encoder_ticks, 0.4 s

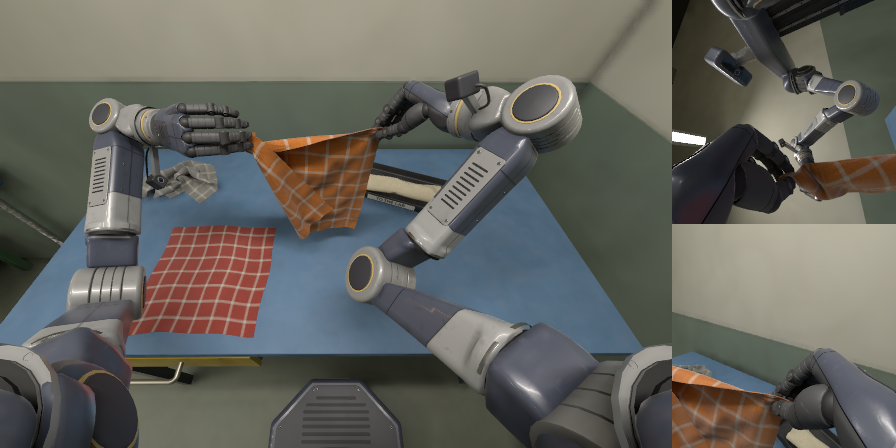R joints -29 61 42 109 11 -110 -7, 535 -79 1196, 21 61 -76, 92 15 37, 0, tips 15 42 125, 22 52 126, 4 49 126, -12 47 122, -27 49 109. L joints 38 59 -31 65 137 -108 -124, 491 161 1203, 27 -95 -17, 85 32 -42, 0, tips 16 -41 123, 20 -56 125, 4 -54 125, -12 -50 122, -28 -51 109. Torso joints 608. Base. Head 0 52. Camera 115 5 1461, 61 0 -79, 0 -100 0
1714,2744,2530,3291,2176,795,1963,0,15,42,125,22,52,126,4,49,126,-12,47,122,-27,49,109,2478,2723,1690,2785,3605,822,641,0,16,-41,123,20,-56,125,4,-54,125,-12,-50,122,-28,-51,109,608,0,0,2048,2048,2640

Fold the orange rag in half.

1714,2744,2529,3290,2175,797,1963,0,17,61,116,20,40,121,5,43,123,-12,46,121,-27,50,109,2479,2723,1690,2783,3606,821,640,0,17,-53,118,20,-47,122,5,-51,124,-12,-50,122,-28,-51,109,608,-68,-42,2048,2048,2640
